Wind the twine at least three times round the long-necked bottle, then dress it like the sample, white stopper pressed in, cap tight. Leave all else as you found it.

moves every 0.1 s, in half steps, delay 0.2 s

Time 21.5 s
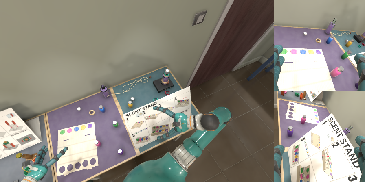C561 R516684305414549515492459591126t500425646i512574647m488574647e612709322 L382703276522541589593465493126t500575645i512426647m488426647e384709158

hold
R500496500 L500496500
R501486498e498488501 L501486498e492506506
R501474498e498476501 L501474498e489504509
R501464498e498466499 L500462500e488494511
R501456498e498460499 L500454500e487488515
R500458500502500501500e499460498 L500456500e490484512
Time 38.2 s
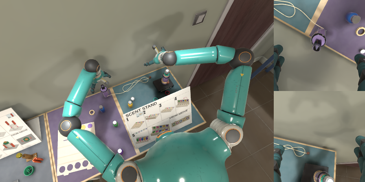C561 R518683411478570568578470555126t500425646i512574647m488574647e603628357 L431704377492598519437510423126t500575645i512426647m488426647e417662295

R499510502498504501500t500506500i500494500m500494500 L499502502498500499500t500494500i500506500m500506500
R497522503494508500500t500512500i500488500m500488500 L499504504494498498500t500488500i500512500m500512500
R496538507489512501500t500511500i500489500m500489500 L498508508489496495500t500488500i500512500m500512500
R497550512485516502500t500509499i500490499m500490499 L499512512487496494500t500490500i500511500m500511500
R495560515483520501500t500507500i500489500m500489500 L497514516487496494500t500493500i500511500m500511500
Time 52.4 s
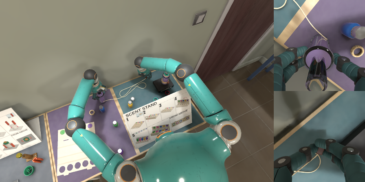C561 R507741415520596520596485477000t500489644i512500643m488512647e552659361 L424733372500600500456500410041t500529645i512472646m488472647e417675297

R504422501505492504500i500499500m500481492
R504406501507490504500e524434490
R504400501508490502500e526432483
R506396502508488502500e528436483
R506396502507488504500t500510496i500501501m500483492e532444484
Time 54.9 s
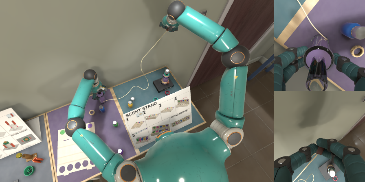C561 R537645432505581559599506484002t500488645i512503644m488511647e588615348 L424733372500600500456500410041t500530645i512472646m488472647e417675297

hold
hold
hold
hold
hold
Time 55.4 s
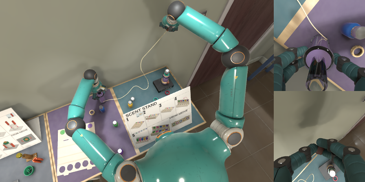C561 R537645432505581559599506484002t500488645i512503644m488511647e588615348 L424733372500600500456500410041t500530645i512472646m488472647e417675297

hold
hold
hold
hold
hold
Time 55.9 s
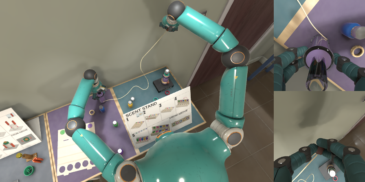C561 R537645432505581559599506484002t500488645i512503644m488511647e588615348 L424733372500600500456500410041t500530645i512472646m488472647e417675297

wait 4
R517502507
R533504516502502499500
R555506527505506497500
R571508536506506495500e540520514
R586508542506508495500e547524516
R595510545506508495500e547520512
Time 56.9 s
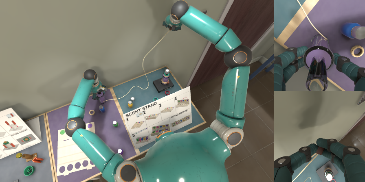C561 R543646435507580560598505482002t500488645i512503644m488511647e592616349 L424733372500600500456500410041t500530645i512472646m488472647e417675297

R595508545507508496500e542514506
R593518546506508493500e536518506
R587514543506508493500
R586520542506508493500
R582536541508508494500
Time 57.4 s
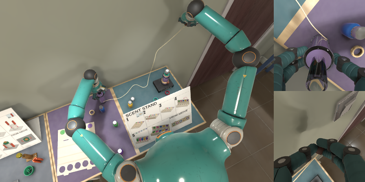C561 R566649446514576563597502476002t500488645i512503644m488511647e603622352 L424733372500600500456500410040t500530645i512472646m488472646e417675297

R576546539507508496500t500507497i500499500m500485493
R571564536506508495500
R567576534506508493500
R558586530506506495500
R551590526503506497500
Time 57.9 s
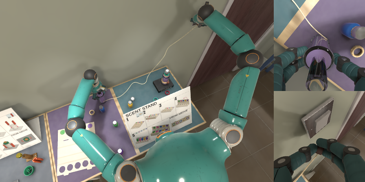C561 R589658457523572566595499469002t500488645i512503644m488511647e612629354 L424733372500600500456500410040t500530645i512472646m488472646e417675297

R547592524501506496500
R542592521499506498500
R537586517498506499500
R531576515498504499500
R524558511
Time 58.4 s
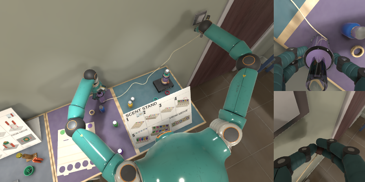C561 R605685465530569566593495462002t500488645i512502644m488511647e618640358 L424733372500600500456500410040t500530645i512472646m488472646e417675297

R514540508500502500500
R507520504
hold
hold
hold
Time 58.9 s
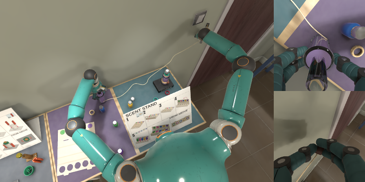C561 R611699468532569564592495460002t500488645i512502644m488511647e618646361 L424733372500600500456500410040t500530645i512472646m488472646e417675297

hold
hold
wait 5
R499502498 L500498500500528500500
R497504497498500499500 L500498500500560500500
R493508496 L500498500500588500500
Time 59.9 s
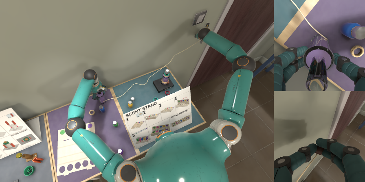C561 R611699468532569564592495460002t500488645i512502644m488511647e618646361 L424733372500600500456500410040t500530645i512472646m488472646e417675297

R487510494498500499500 L500498500500606500500
R485512494498500501500 L500498500500612500500
R483512493496498501500 L500496500500614500500
R483512493 L500496500498614499500
R485512494498500501500 L500498500498614499500
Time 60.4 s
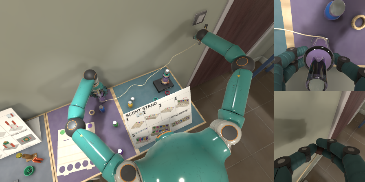C561 R608701467532570563591494460002t500488645i512502644m488511647e617646362 L424733372500600500404500472040t500530645i512472646m488472646e417675297

R485514494496500501500 L500498500501614498500
R484514491496498501500 L500498500501614498500
R484512491 L500498500500616500500
R485510494498500501500 L502498501500616500500
R485512494496500501500 L502498501500614500500
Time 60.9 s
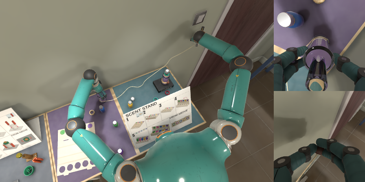C561 R604705465531573561592493462002t500488645i512502644m488511647e616647362 L424733372500600500430500571040t500530645i512472646m488472646e417675297

R485512494496498501500 L502498501500614500500
R483512493 L500498500500614500500
R483512493498498499500 L501498498500614500500
R486512492496498499500 L501498498501614498500
R486512492496500501500 L500498500499614498500
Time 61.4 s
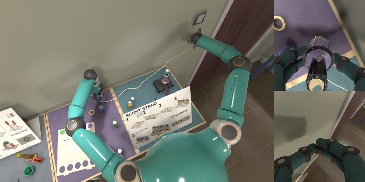C561 R599708463530575559592492463002t500488645i512502644m488511647e615648363 L424733372500600500530500595040t500530645i512472646m488472646e417675298

R485512494498500501500 L500496500500614500500
R485514494498498501500 L502496501500616500500
R485514494496498501500 L501498498500616500500
R485512494 L501498498500614500500
R483512493498500499500 L498498499500614500500
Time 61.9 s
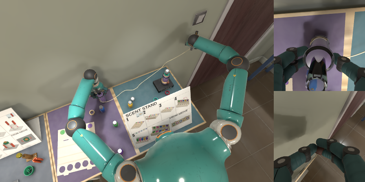C561 R595711461529576558593492464002t500488645i512502644m488511647e613648364 L425733372500600500598500518040t500530645i512472646m488472646e417675298

R484512491498500501500 L500498500501614498500
R485510494496498501500 L500498500499614498500
R487508494 L501498498500612500500
R491508495 L500498500500596500500
R495506496 L498498499500574500500
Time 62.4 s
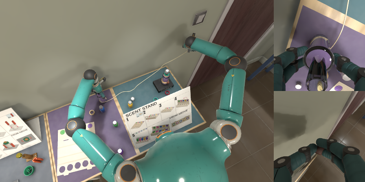C561 R591715459528578555593491465002t500488645i512502644m488511647e611649365 L424733372500600500562500421040t500530645i512472646m488472646e417676298

L500496500500542500500
hold
R500500500
hold
hold
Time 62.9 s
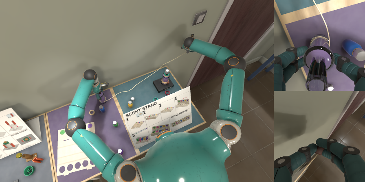C561 R589716458528579555593491465002t500488645i512502644m488511647e611650365 L424733372500600500510500401040t500530645i512472646m488472646e417675297

hold
hold
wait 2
L501500498t500487497i500511497m500513496
Lt500494499i500505499m500506499
L500500500t500501500i500499500m500499500
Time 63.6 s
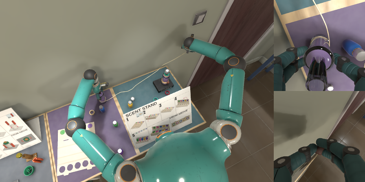C561 R589716458528579555593491465002t500488645i512502644m488511647e610650365 L424733372500600500511500401040t500530645i512472646m488472646e417675297

Lt500502500i500498500m500498500
Lt500502500i500497500m500497500
Lt500503500i500496500m500496500
Lt500509500i500491500m500491500
Lt500511500i500490500m500490500
Lt500511499
Lt500504500
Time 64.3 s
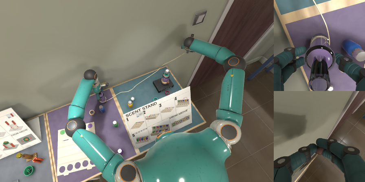C561 R589716458528579555593491465002t500488645i512502644m488511647e610650365 L424733372500600500511500401052t500536646i512467646m488466647e417675297

Lt500499500
Ri500498499 L500500500500480500500
L500500500500452500500
L500500500500422500500
L500500500500400500500
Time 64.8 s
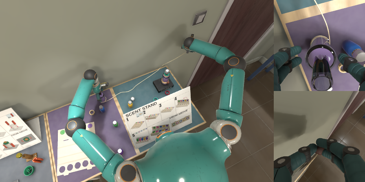C561 R589716458528579555593491465002t500488645i512502644m488511647e610650365 L424733372500600500517500401067t500543646i512460646m488459647e417676297

L500500500499388502500
L502500501499386502500
L502498501500386500500
L500498500500386500500
L498500501500386500500e499492498
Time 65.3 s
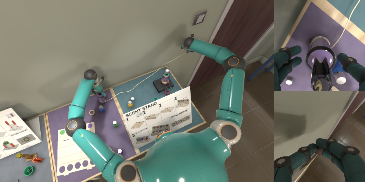C561 R589716458528579555593491465002t500487645i512502644m488511647e610650365 L425733372500600500588500453066t500543646i512459646m488459647e417676298

L499500502501386502500
L500500500499384502500
L500500500500384500500
L500500500500386500500
L500500500499386502500
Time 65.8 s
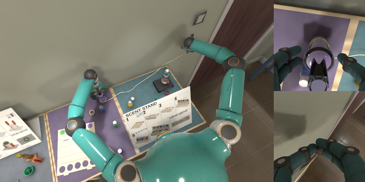C561 R589716458528579555593491465002t500487645i512502644m488511647e611650365 L425733372500600500583500556066t500543646i512459646m488459647e417675298

L500500500499386502500
L500500500502386501500
L498500499502386501500
L498500499500386500500
L500500500500384500500
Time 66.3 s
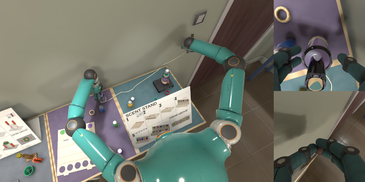C561 R589716458528579555593491465002t500487645i512502644m488511647e611650365 L425733372500600500489500599066t500543646i512459646m488459647e417675297

L500500500500384500500
L498500499499386502500
L498500499499386502500
L500500500500386500500
L502500499500386500500
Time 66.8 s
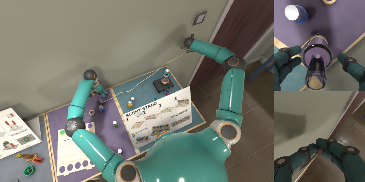C561 R589716458528579555593491465002t500487645i512502644m488511647e611650365 L424733372500600500407500536066t500543646i512459646m488459647e417675297

L501500498500386500500
L500500500500386500500
L500500500500398500500
L502500501500418500500
L500500500499450502500
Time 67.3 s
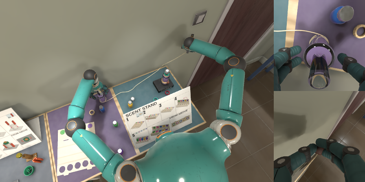C561 R589716458528579555593491465002t500487645i512502644m488511647e611650365 L424733372500600500424500435066t500543646i512459646m488459647e417676297

L500500500500480500500
hold
hold
L501498498t500495500i500505500m500505500
L501498496
